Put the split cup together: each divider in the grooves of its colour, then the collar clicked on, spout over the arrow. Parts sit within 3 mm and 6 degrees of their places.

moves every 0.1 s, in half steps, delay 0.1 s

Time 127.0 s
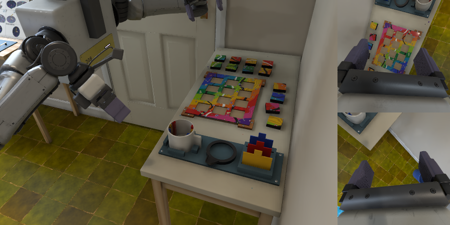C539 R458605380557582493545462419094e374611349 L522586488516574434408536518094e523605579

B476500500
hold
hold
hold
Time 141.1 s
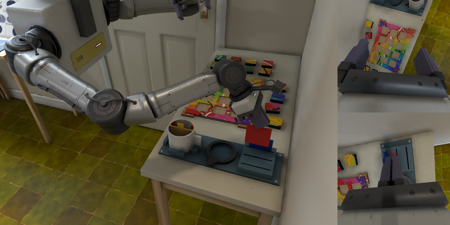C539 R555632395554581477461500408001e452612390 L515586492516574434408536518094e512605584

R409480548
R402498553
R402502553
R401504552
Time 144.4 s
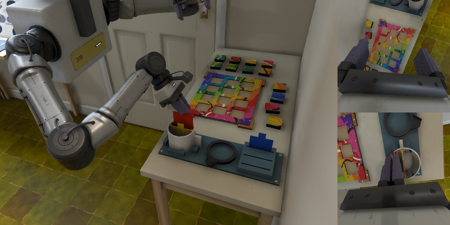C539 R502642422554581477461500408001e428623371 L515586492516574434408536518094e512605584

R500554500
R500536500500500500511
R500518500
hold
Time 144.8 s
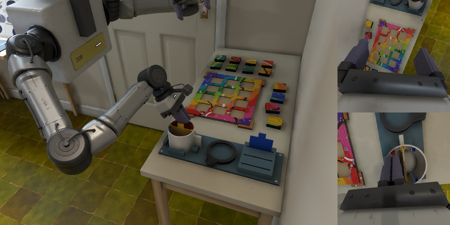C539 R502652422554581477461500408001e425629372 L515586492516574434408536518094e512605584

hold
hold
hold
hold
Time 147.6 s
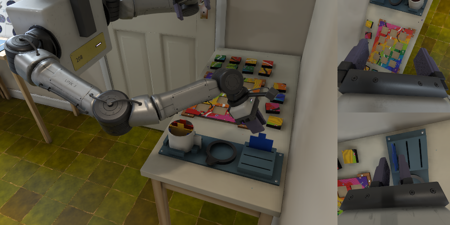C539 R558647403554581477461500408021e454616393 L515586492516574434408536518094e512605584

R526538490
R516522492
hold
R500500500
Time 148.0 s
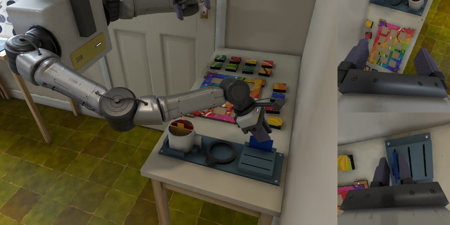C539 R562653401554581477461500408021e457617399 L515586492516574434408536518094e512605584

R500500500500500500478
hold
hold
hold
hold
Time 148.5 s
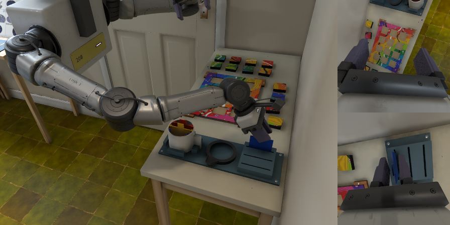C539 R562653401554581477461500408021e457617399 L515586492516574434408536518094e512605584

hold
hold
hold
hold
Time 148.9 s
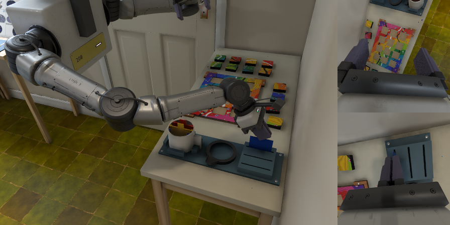C539 R562653401554581477461500408001e457617399 L515586492516574434408536518094e512605584

hold
R500478500
R500454500
R500434500
R496428499
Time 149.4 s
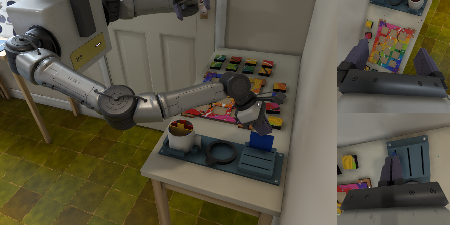C539 R562647401554581477461500408001e457615398 L515586492516574434408536518094e512605584

R482418504
R462420506
R436440510
R413468513
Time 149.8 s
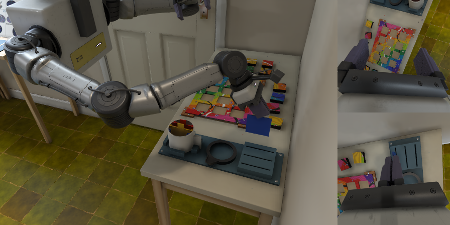C539 R558632402554581477461500408001e455608393 L515586492516574434408536518094e512605584

R401490516
R400500518
R400504518
R401504519
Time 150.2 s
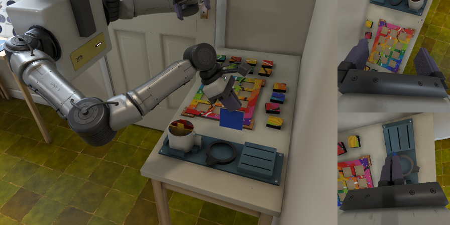C539 R536627406555580477461500408001e443611379 L515586492516574434408536518094e512605584

R400504518
R401504516
R404504516
R409502515
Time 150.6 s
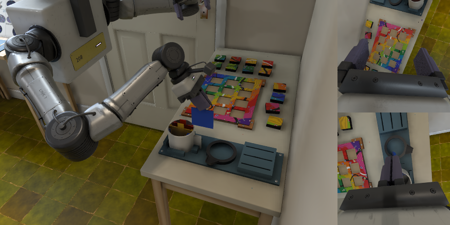C539 R515627410555580477461500408001e432614370 L515586492516574434408536518094e512605584

R426504513
R446508511
R464518507
R479524504
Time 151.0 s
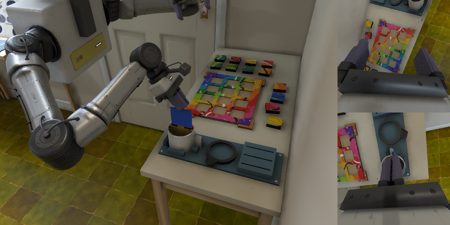C539 R500628412554581477461500408001e423616365 L515586492516574434408536518094e512605584

R490518503
hold
hold
hold
hold
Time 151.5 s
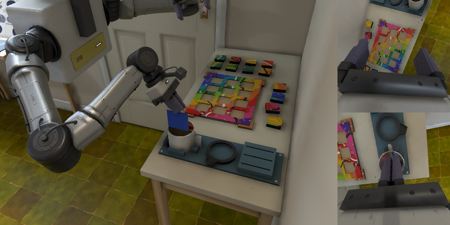C539 R498631413554581477461500408001e421618365 L515586492516574434408536518094e512605584

R500504500
R500508500
R500510500
R500510500
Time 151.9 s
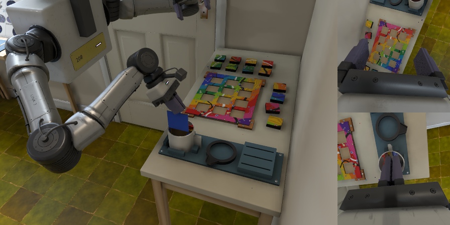C539 R498632413554581477461500408001e421618365 L515586492516574434408536518094e512605584

R500510500
R500510500
R500510500
R500512500
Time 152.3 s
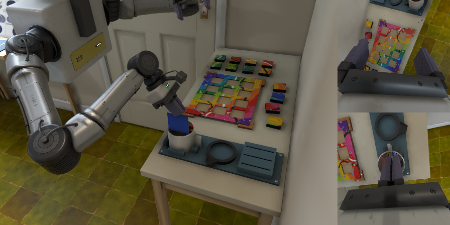C539 R498634413554581477461500408001e420619365 L515586492516574434408536518094e512605584

hold
hold
hold
hold
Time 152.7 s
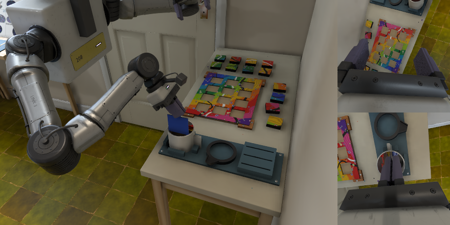C539 R498636413554581477461500408001e420620365 L515586492516574434408536518094e512605584

hold
R500522500
R500544500
R498560499
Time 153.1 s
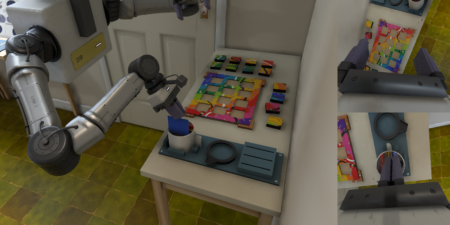C539 R498639413554581477461500408001e420621365 L515586492516574434408536518094e512605584

R498564499
R500554500
R500536500500500500511e493508499
R500518500e497502500
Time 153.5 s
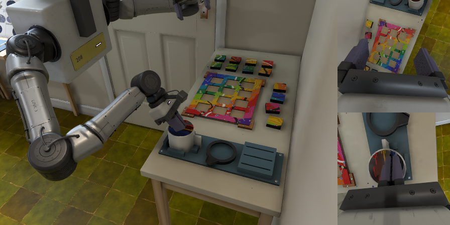C539 R498650412554581477461500408001e416627366 L515586492516574434408536518094e512605584

Re498500499
R500500500
hold
hold
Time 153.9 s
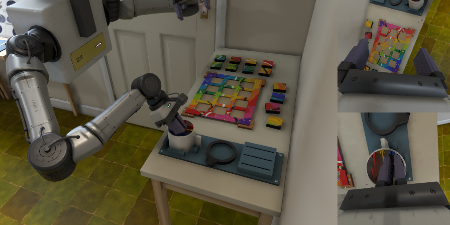C539 R498652412554581477461500408012e416627366 L515586492516574434408536518094e512605584

R500500500
hold
hold
hold
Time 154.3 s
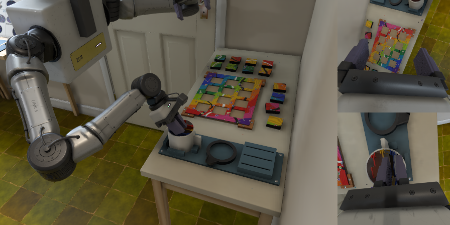C539 R498652412554581477461500408012e416627366 L515586492516574434408536518094e512605584

hold
hold
R501474498
R508450496500496500507
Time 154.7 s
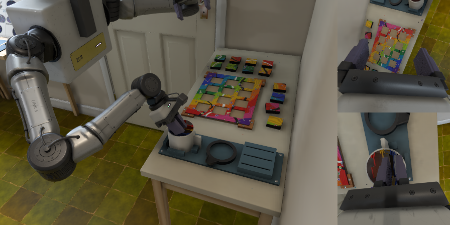C539 R498652412554581477461500408012e416627366 L515586492516574434408536518094e512605584

R534458483500484500500
R562482467500472500500
R576506458500464500500
R581520459500462500500
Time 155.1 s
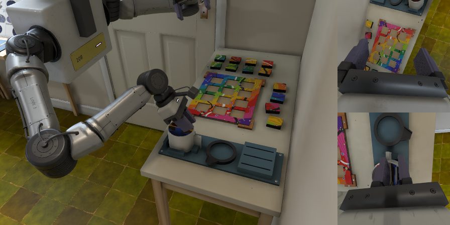C539 R507645408557581485475500403019e418622364 L515586492516574434408536518094e512605584

R581526459500462500500
R581528459500462497500
R575530460500464497500
R567536464500468500500
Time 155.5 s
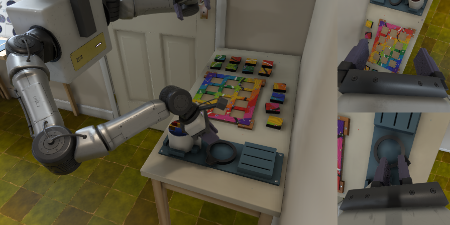C539 R524651399559581501502500400019e421622366 L515586492516574434408536518094e512605584

R547542476500478500500
R524544489500488500500
R508532496
hold
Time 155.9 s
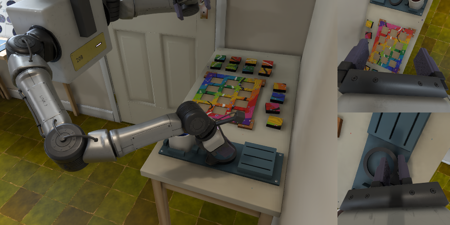C539 R533659394557581510516500401019e427623370 L515586492516574434408536518094e512605584

hold
hold
R504514501
R506530502
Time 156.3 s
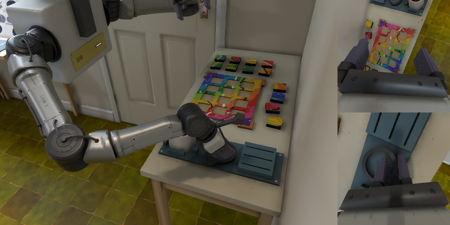C539 R533660394558581510516500401019e427624370 L515586492516574434408536518094e512605584

R508534503
R506530502
R503526500
R500524500
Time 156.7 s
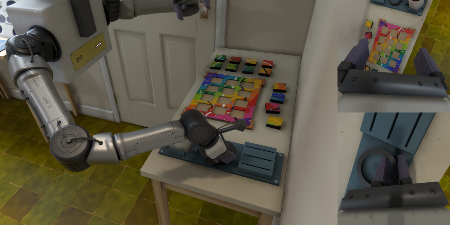C539 R535667395558581510516500401019e428627372 L515586492516574434408536518094e512605584

R500514500
hold
hold
R500498500498500499480
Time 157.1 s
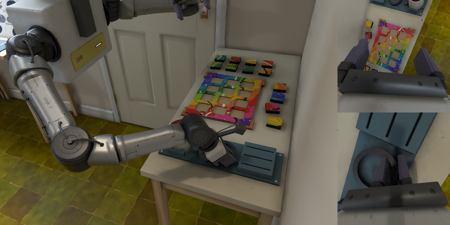C539 R535669395558581510516500401019e428628373 L515586492516574434408536518094e512605584

hold
hold
hold
hold
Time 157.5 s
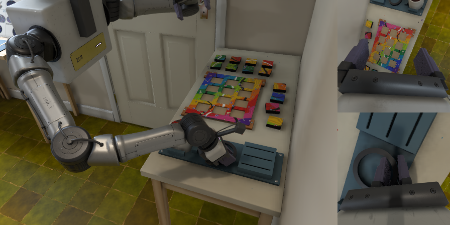C539 R535669395558581509516499401019e428628373 L515586492516574434408536518094e512605584

hold
hold
hold
R498478499500502500500e501484493
R497454498500506500500
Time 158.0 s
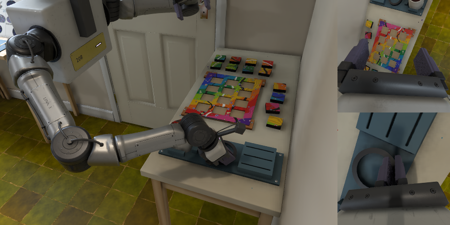C539 R535669395558581509516499401009e428628373 L515586492516574434408536518094e512605584

R492428497500522500500
R482416496502540501500
R465414503502554501500
R449424510500560500500
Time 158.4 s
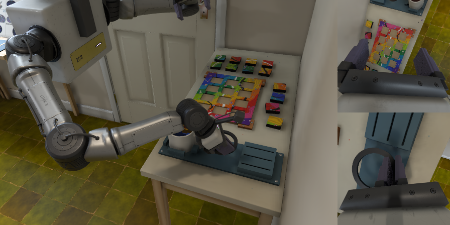C539 R533658394559581502505499400009e427622370 L515586492516574434408536518094e512605584

R428450520500562500500
R412474528500562500500
R402494537500564500500
R398502542500564500500e501514506
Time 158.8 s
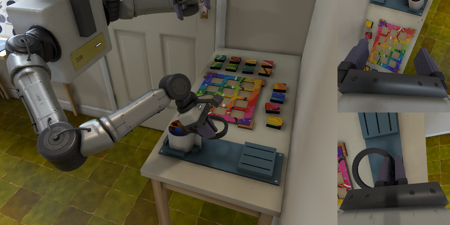C539 R518644398553581474456500410009e424620367 L515586492516574434408536518094e512605584

R401506544500560503500e510492503
R408504542500556503500e519474502
R427504534500546503500e522474505
R446504526500534503500e519480505
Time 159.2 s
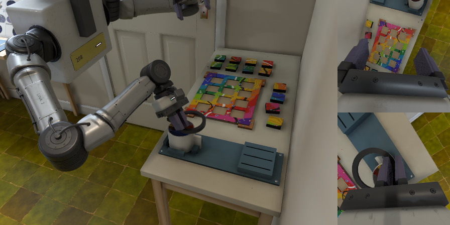C539 R497644407537581454422501438009e426619368 L515586492516574434408536518094e512605584

R470502515500518503500e512490504
Re505496504
hold
R502502501500500500500
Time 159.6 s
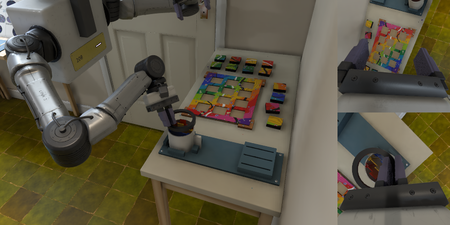C539 R490644410529581449413500451009e428617368 L515586492516574434408536518094e512605584

hold
R500504500
R498516499499498502500e500492497
R498530499498498503500e502486497
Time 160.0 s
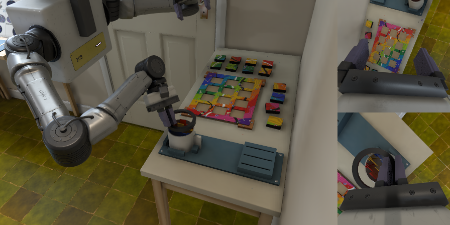C539 R490644410529581449413500451009e428617369 L515586492516574434408536518094e512605584

R498528499498500503500e504486498
R500520500e502486497
R500516500e501490498
R500514500e500494497
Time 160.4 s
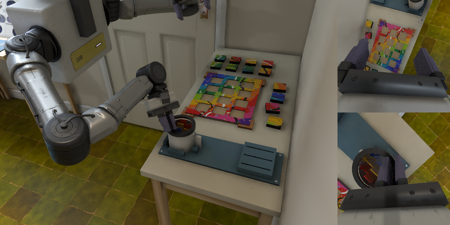C539 R490650410528581448413498450009e429614368 L515586492516574434408536518094e512605584

R500508500e502498501
Re500500500
R500500500
hold
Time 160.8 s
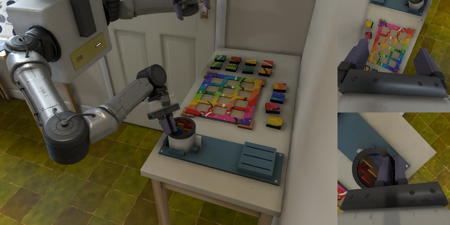C539 R490652410528581448413498450009e429613368 L515586492516574434408536518094e512605584

R500500500500500500510
R500500500500500500505
hold
hold
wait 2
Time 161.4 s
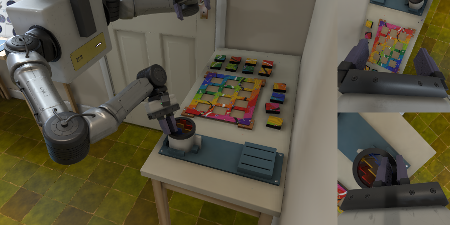C539 R490652410528581448413498450014e429613368 L515586492516574434408536518094e512605584

R500496500500500500540
R500478500500500500540e504472495
R502460501500500500540e509450495
R513466506500500500540e519448502
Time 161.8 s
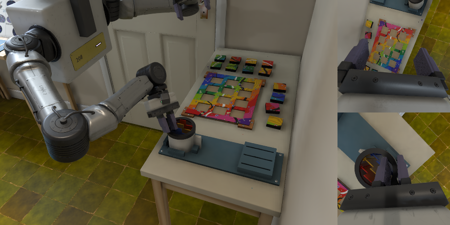C539 R490649410528581448413498450021e429611368 L515586492516574434408536518094e512605584

R524484511501502498540e525456510
R530496516501504498540e529466515
R532500515501504498536e528472517
R530502514e525482517
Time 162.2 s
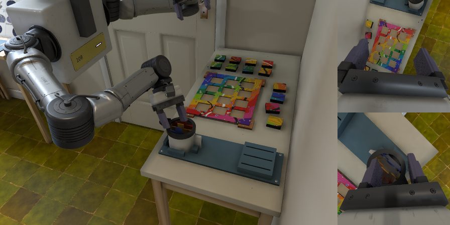C539 R495645413528581448412499452057e434601370 L515586492516574434408536518094e512605584

R529502512501502498500
R518500509
hold
hold
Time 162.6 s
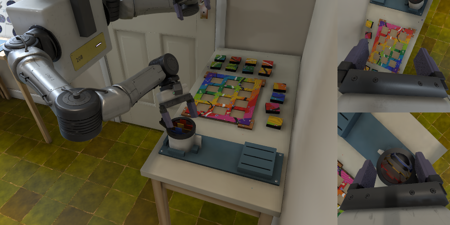C539 R500646415528581448412500453080e439599373 L515586492516574434408536518094e512605584

hold
R500516500
R500530503
R499532502
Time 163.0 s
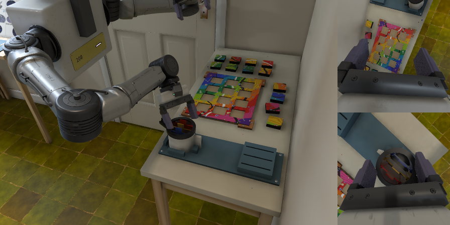C539 R500648415528581448412500453080e439600373 L515586492516574434408536518094e512605584

R500528500
R500526500
R500532500
R500534500502500501500
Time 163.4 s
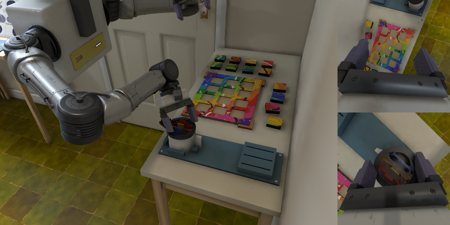C539 R499651415528580447412500453080e439602374 L515586491516574434408536518094e512605584

hold
hold
R500512500
R500488500502500501514
R500456500e499460494
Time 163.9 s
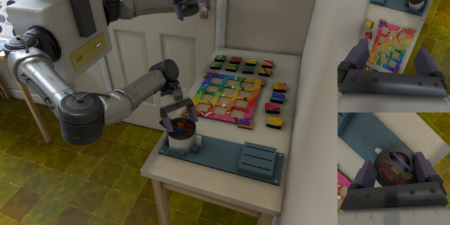C539 R499651415528581448412500453080e439603374 L515586491516574434408536518094e512605584

R499424502e506424499
R495412509e506404505
R491416518e504402508
R490434520e503420512
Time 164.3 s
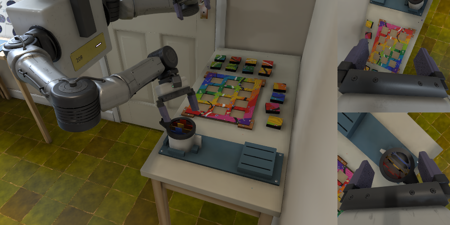C539 R499640415527581448412500453091e440589373 L515586492516574434408536518094e512605584

R489452517e501448511
R495474509
hold
hold
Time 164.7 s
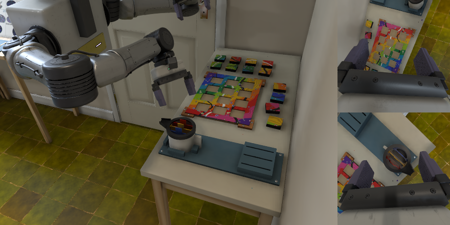C539 R497627419527581448412500453094e440577375 L515586492516574434408536518094e512605584

hold
hold
hold
hold
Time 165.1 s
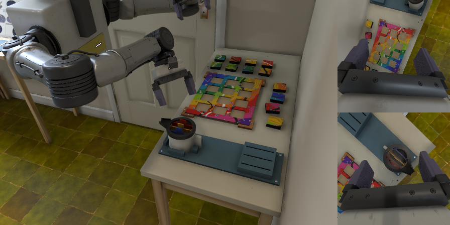C539 R497627419527581448412500453094e440577375 L515586492516574434408536518094e512605584

hold
hold
hold
hold
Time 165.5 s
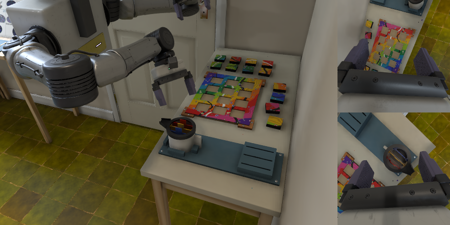C539 R497627419527581448412500453094e440577376 L515586492516574434408536518094e512605584

done
